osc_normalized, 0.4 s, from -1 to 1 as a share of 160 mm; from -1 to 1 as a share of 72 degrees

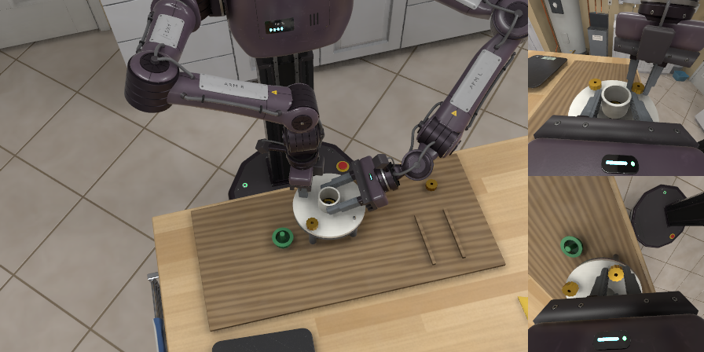R 420 -42 104, 0 0 -100, -95 31 0, 27. L 469 6 113, 1 -94 -34, -100 -1 0, 49. Base. Camera 1159 -160 1366, -53 2 -85, 17 98 -8

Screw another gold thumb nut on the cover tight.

[0.002, 0.000, -0.001, -0.001, 0.000, -0.451, 0.24, 0.000, -0.002, 0.000, 0.000, 0.000, 0.000, 0.28, 0.000, 0.000, 0.000]
